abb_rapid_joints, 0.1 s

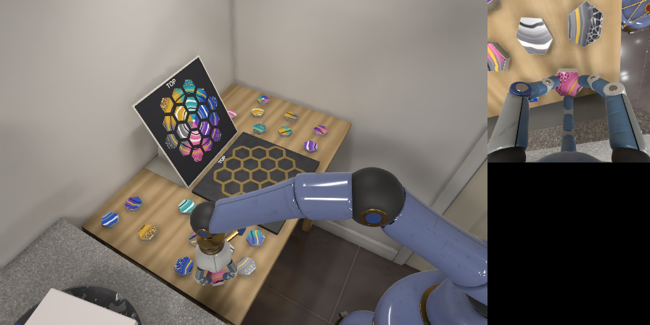R joints 7 50 6 74 -5 56 -113, 630 -32 57, 0 1 -100, -38 92 1, 34, tips 0 -25 147, 22 12 147, -22 12 147. Torso joints 528. Base. Camera 486 320 892, 12 -66 -74, -98 -17 -1
MoveAbsJ [7.3,50.1,6.4,73.7,-5.1,56.4,-112.7], vmax, fine, tool0;
g_MoveTo 34.0;
Set_thumb [0.0,-24.9,146.6];
Set_index [22.1,12.4,147.2];
Set_middle [-21.8,11.7,147.3];
Set_torso [527.8];
Set_base [0.0,0.0,0.0];

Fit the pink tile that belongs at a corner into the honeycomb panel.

MoveAbsJ [8.2,46.7,3.3,76.0,-2.2,57.6,-102.7], vmax, fine, tool0;
g_MoveTo 19.0;
Set_thumb [0.0,-14.4,142.8];
Set_index [5.8,3.4,139.6];
Set_middle [-6.2,3.4,139.8];
